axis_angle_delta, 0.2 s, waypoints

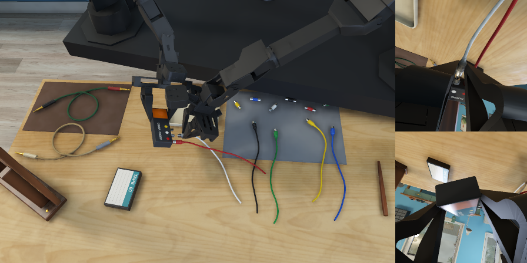R 405 -155 126, 74 8 -67, -47 77 -42, 43. L 423 -81 107, 30 -50 -81, 87 50 1, 10. Camera 835 154 824, -50 -24 -83, -31 95 -8

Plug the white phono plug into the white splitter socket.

right position: 0.0 0.0 0.0; gripper: 3.9
left position: 0.1 -0.1 0.0; gripper: 0.6
